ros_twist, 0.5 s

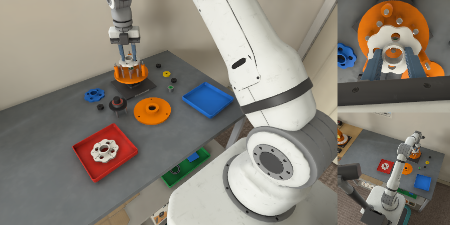R 705 -14 145, 0 0 -100, -55 -84 0, 36. Base. Camera 44 282 541, 55 -43 -72, -61 -80 0

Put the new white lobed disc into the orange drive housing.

twist: {linear: {x: 0.000, y: -0.002, z: -0.008}, angular: {x: 0.00, y: 0.00, z: -0.02}}
gripper: {position: 0.026}
cmd_vel: {linear: {x: 0.000, y: 0.000}, angular: {z: 0.000}}
